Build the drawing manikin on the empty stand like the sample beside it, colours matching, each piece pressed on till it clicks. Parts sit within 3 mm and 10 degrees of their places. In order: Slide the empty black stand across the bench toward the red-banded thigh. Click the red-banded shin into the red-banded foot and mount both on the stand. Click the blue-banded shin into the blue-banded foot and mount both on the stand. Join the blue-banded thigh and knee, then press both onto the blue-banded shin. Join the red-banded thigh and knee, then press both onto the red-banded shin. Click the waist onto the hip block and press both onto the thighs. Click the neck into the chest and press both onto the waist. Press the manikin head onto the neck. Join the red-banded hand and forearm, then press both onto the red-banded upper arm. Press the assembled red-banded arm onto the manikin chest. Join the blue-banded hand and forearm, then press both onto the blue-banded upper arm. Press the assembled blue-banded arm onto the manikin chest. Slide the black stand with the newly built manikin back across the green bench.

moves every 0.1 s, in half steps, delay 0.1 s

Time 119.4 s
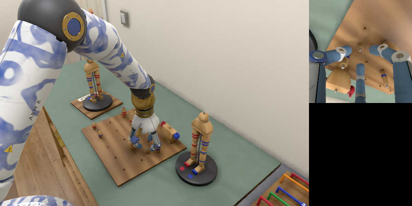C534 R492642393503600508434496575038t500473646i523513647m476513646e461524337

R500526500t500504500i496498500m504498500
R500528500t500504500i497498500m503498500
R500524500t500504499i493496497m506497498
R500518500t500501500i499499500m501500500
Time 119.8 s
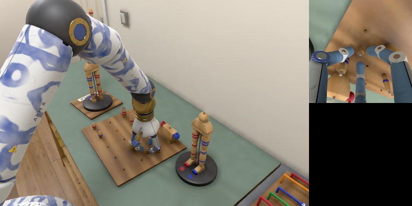C534 R492647393503600508434496575029t500477646i519511647m480511646e462526339

R500512500t500504499i494496498m506497498
Rt500510496i487493494m513493494
R500502500t500501500i499499500m501499500
Rt500496502i506503503m495503503
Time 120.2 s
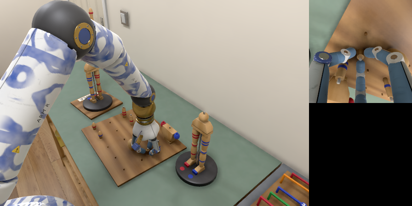C534 R492650393503600508434496575014t500483645i512507644m487507644e463528341

Rt500494503i509505504m492504504
Ri505503502m495503502
Rt500504500i496498500m503498500
Rt500506500
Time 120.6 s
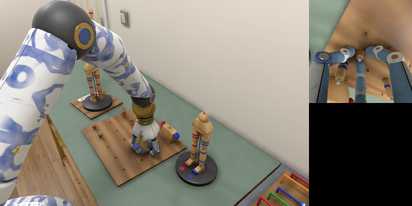C534 R492650393503600508434496575025t500479647i518510647m482510647e463528341

Rm505497500
Rt500505500i495497500m504498500
Rt500505500i496498500m504498500
Rt500505500i495498500m505497500
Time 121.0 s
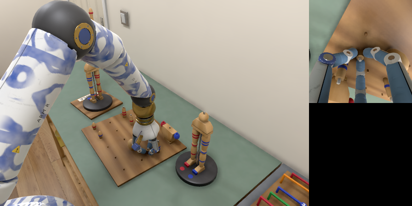C534 R492650393503600508434496575013t500485647i512507647m487508647e463528341

Rt500504498i494497497m506497497
Rt500512493i485491490m515491490
Rt500519488i476486482m524486482
Rt500521487i475485480m525485480
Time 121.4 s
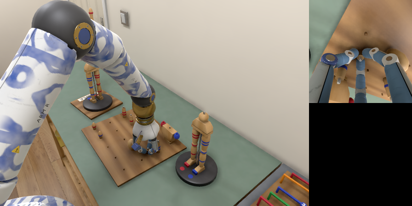C534 R492650393503600508434496575010t500487647i511506647m488507647e463528341

R500488500500502500500
R502466501500506500500m524486482
R503446508500514500500e477476489
R506438521500526500500e471480495
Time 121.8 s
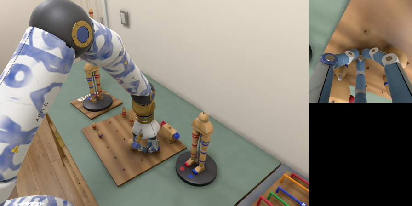C534 R492649393503600508434496575007t500488646i510505646m490506646e462526340

R512444530500534500500e476490504
R523456534500536500500e486504511
R538466532500536500500
R548474530500538500500
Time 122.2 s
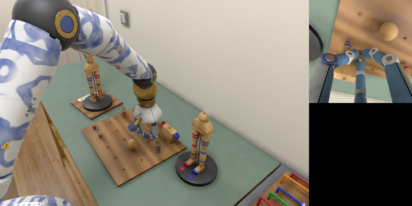C534 R495636398505600507453496588007t500488646i510505646m490506646e457524340

R551476532500538500500
R554478531501538498500
R554480531501534498500
R550486529500528500500
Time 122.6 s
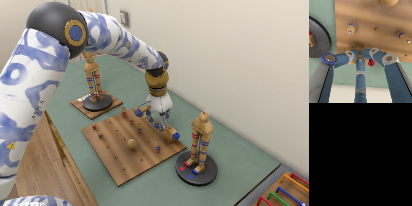C534 R504631404506600506475496597007t500488646i510505646m490506646e459530344

R539494521500518500500
R518498509501508498500
hold
hold
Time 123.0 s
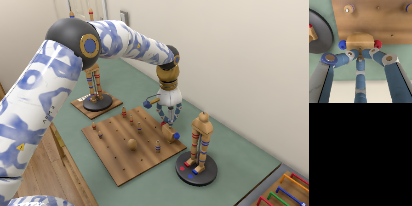C534 R513629409507600504493496600007t500488646i510505646m490506646e463536347

hold
R502500501500500504500
R501500498499500511500
R502500496497500514500
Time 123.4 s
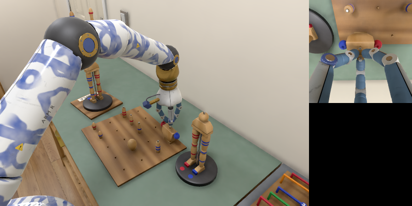C534 R513629409507600504493496600007t500488646i510505646m490506646e463536347

R499500497497500512500
R499500497498500508500
hold
hold
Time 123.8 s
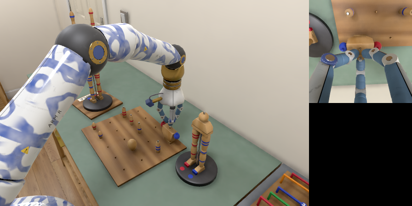C534 R513629409498600503493497600007t500488646i510505646m490506646e466539347

hold
R502506501
R504512502
R502516501
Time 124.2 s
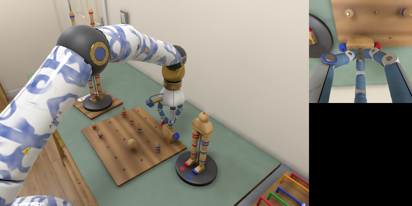C534 R513629409498600503493497600007t500488646i510505646m490506646e467539347

R500512500
R500506500
R500502500
hold
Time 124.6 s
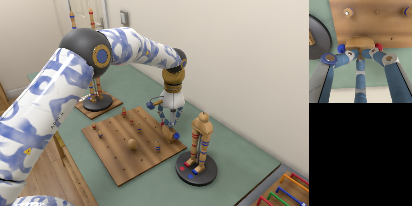C534 R513632409498600503493497600007t500488646i510505646m490506646e467540348

hold
R500500500
R500504500
R498506499
R498506499
R500506500
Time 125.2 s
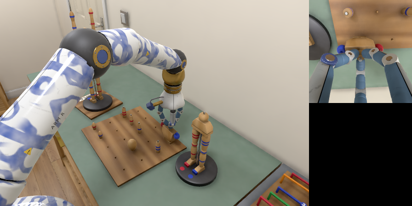C534 R513633409498600503493497600007t500488646i510505646m490506646e467541348

R500506500
hold
hold
hold
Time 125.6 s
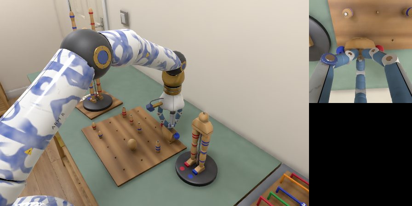C534 R513634409498600503493497600007t500488646i510505646m490506646e467541348

R500512500
R500522500
R501524498
R500528500
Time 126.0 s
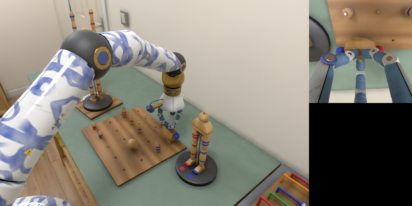C534 R513635409498600503493496600007t500489646i510505646m490506646e468542348

hold
R500522500
R500508500
R500492500
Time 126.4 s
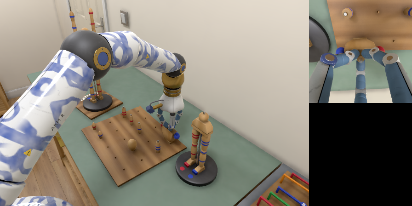C534 R513635409498600503493496600007t500489645i510505645m489507646e468542348

R500484500
R500478500
R500480500
R500486500
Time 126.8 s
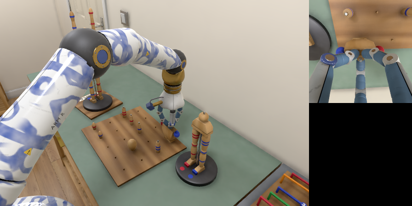C534 R513632409498600503493497600007t500489646i510505645m489506646e467541348

R500492500
hold
hold
hold
R506480492
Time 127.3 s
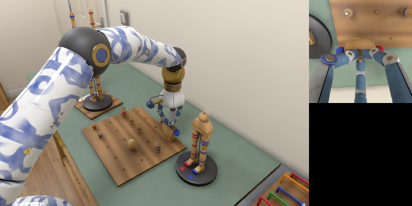C534 R513631409498600503493497600007t500489646i510505645m489506646e467540347

R511458483
R518432473
R521416466
R525408463500498500500
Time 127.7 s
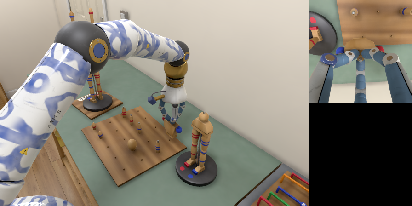C534 R515623406498600503493497600007t500489646i510505645m489506646e467536344

R526406461
R526404461
R526404461e499476475
R526406461499498502500e502480479
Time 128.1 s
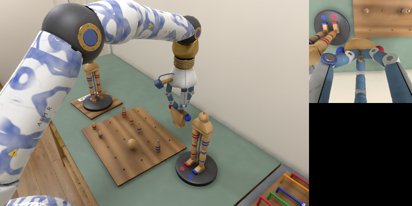C534 R521603398498600503492496600007t500489646i510505645m489506646e467528337

R526408461e506484478
R529410459e513490478
R531412455500498500500
R532422449i476485482
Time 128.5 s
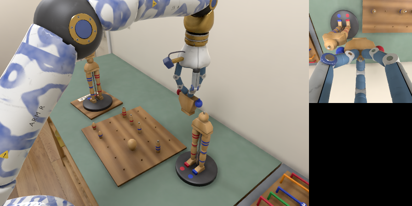C534 R526584390498600504491496600007t500489646i510505645m489506646e468524332

R532436444
R528458447
R524476456
R512490475
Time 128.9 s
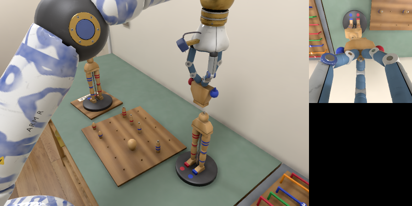C534 R532571380498600504490496599007t500489646i510505645m489506646e472522327

R504496491
hold
hold
R500510500
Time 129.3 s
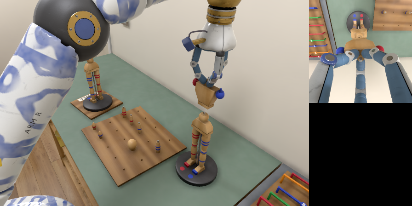C534 R534569376498600504490496599007t500489646i510505645m489506646e472521325

R500522500
R501524498
R501518498
R500510500
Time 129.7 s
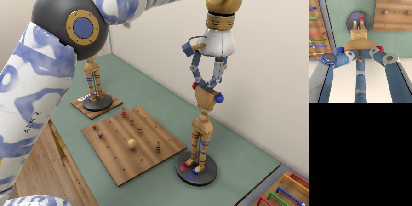C534 R535573376498600503490496599007t500489646i510505645m489506646e472521325

hold
hold
hold
R498500499
R498502499
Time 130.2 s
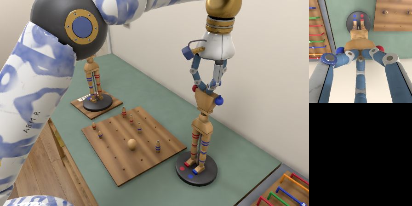C534 R535574376498600503490496599007t500489646i510505645m489506646e472521325

R500504500
R501506498
R501506498
R498504499
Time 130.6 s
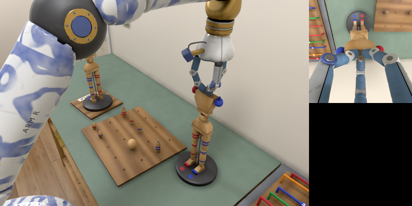C534 R535575375498600503490496599007t500489646i510505645m489506646e471521325

R500504500
R500502500
hold
hold
R500510500i477484482
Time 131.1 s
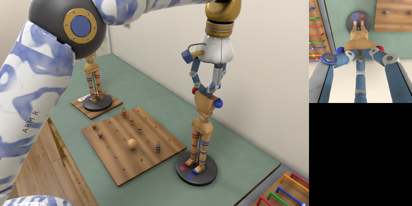C534 R535576375498600503490496599007t500489646i510505645m489506646e471520325

R500522500
R500522500
R500526500
Rt500519489i475487482
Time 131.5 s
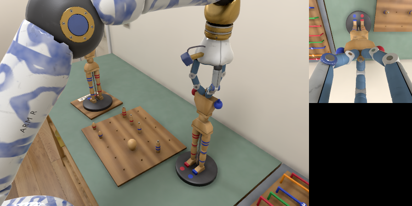C534 R534577375498600504490496599007t500489646i510505645m489507646e471520325

R500524500
hold
hold
R501510503
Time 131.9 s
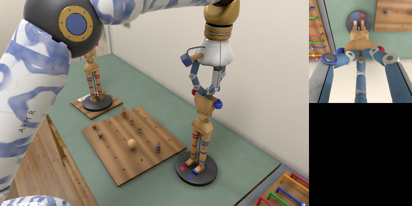C534 R534577375499600504490496599007t500490645i510505645m489507645e471520325

R501500503
R500494500
R498492499
hold
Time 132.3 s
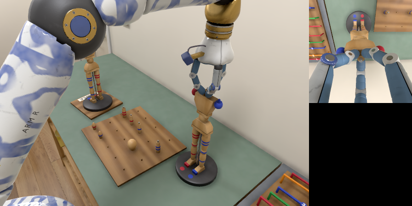C534 R535577375498600503490496599008t500489645i511505646m489507646e471520325

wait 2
Rt500510495i486493492m513492492
Rt500500499i499500500m501500500
Rt500499500i501500500m499500500
Rt500499500i501501500m499501500
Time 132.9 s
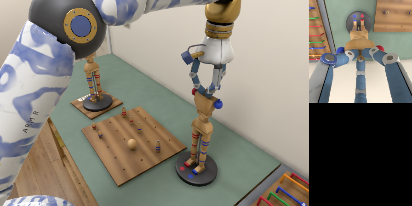C534 R535577376498600503490496599010t500488646i512505646m488508647e471520325

Rt500498500i501501499m499501499
Ri502501499m499501499
Rt500491500i507505500m492504500
Rt500486500i512508500m488506500
Rt500487501i511508501
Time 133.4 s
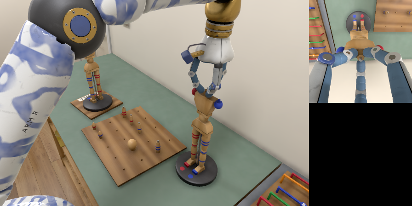C534 R534576376498600503490496599017t500484646i515507646m485510646e471520325

hold
hold
hold
R500490500t500499500
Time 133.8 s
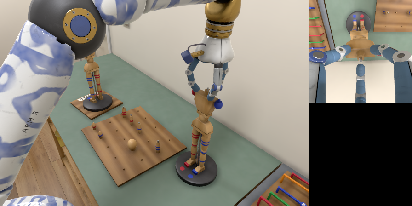C534 R534576375498600503490496599042t500471647i525514646m475515646e471520325

R500470500
R496462503
R489468508
R472484520
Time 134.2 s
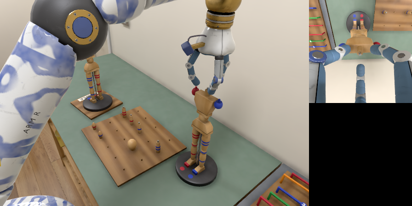C534 R534571376498600503490496599043t500470647i525514647m475515646e472521325

R452500534501498498500
R438518541
R434536539501500498500
R438558532501502498500
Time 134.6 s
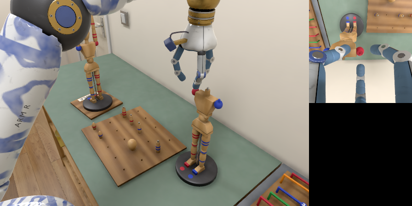C534 R524572383499600504489496599043t500470647i525515647m475515646e466518326

R441574525500500496500
R442584518500500496500
R442588514502500496500
R442588514502500496500e468492506
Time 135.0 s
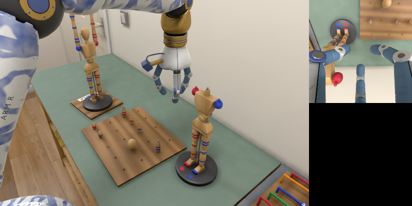C534 R513586387501600504490496599043t500470647i525515647m475515646e458514326

R438586517e469498514
R435584519500500496500
R435584519
R438584518502500496500
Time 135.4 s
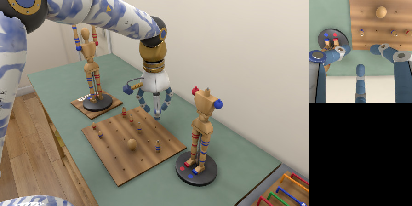C534 R498606391504600504490496599043t500470647i525515647m475515646e451513328

R438586517
R439586515501500498500
R439584515501500498500
R446574516501500498500
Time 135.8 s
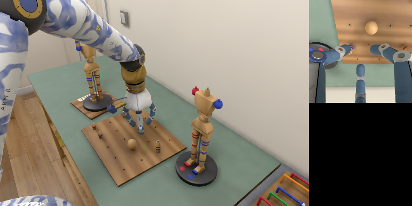C534 R487622394506600505490496599043t500470647i525515647m475515646e448515334

R458556513501500498500
R474534507
R488516501
hold
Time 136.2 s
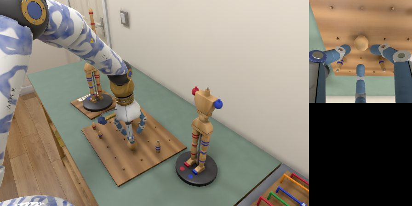C534 R478635397507600505490496599043t500470647i525515647m475515646e445519339

hold
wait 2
R499506502
R499514502
R500524500
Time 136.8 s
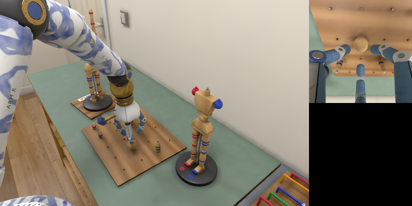C534 R478636397507600505490495599043t500470647i525515647m475515646e445520340

R501530498
R500528500
R500524500
R500518500
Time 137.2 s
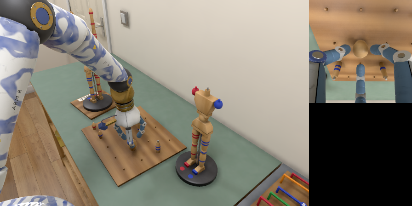C534 R478641397507600505490496599043t500470647i525515647m475515646e446522342

R500512500
R500506500
hold
hold
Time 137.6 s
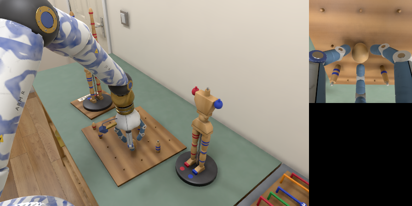C534 R477644397507600505490496599043t500470647i525515647m475515646e447524344

hold
Rt500506500i496498500m503498501
hold
Rt500506500i496498500m504498500
Rt500506500i496497500m505497500
Rt500506500i496497500m505497500
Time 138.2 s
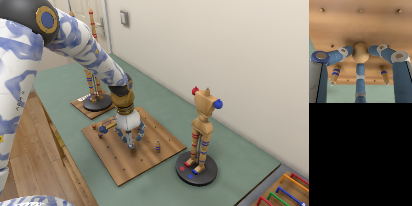C534 R478644397507600505490495599035t500476647i522513647m477513647e447524344

Rt500501500i498499500
Rt500503499i498499499m502499499
Rt500511495i488493494m511493494
Rt500519491i478487488m520488488
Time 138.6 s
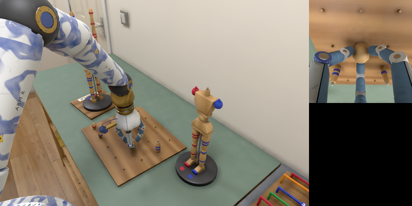C534 R478644397507600505490496599030t500478648i521512647m480512647e447524344

Rt500523488i473484483m526485483
R501488498
R503468499m525486485
R513444495
